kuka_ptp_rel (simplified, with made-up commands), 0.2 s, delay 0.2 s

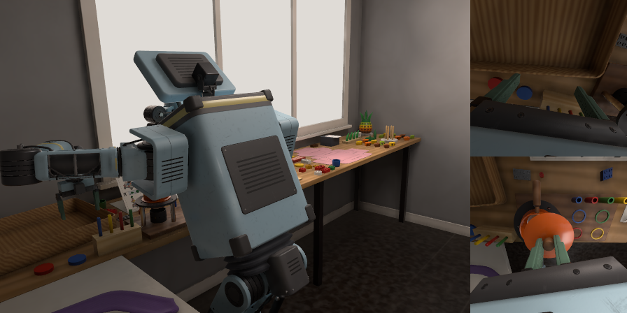R joints 129 10 -90 100 -75 90 -103, 404 31 244, 0 1 -100, 24 -97 -1, 21. L joints 124 67 -105 114 91 -82 43, 445 347 129, 0 -2 -100, -5 -100 2, 109. Torso joints 427. Base. Camera -827 743 584, 72 -66 -22, -68 -73 -4

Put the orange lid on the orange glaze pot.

R: PTP_REL {A1 -0.09, A2 -1.07, A3 -0.02, A4 -0.71, A5 -0.07, A6 0.03, A7 -0.03}
R: GRIP(16.0)
